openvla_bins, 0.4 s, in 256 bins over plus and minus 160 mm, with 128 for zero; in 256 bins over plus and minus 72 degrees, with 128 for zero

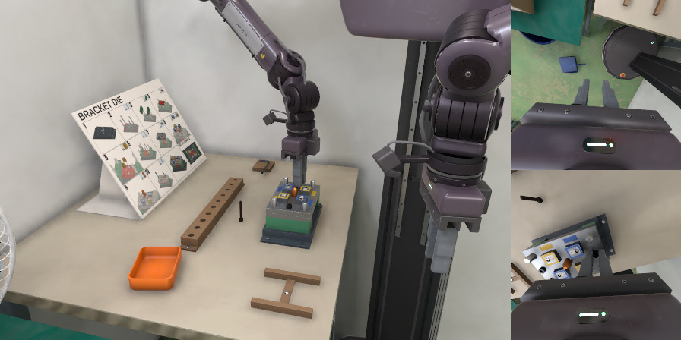R 109 25 1059, 2 92 39, 50 -35 79, 11. L 251 120 592, 1 92 39, 14 -39 91, 24. Camera 531, -1 -92 -39

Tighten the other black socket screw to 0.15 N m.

128 128 129 128 128 128 60 128 128 128 128 128 128 56
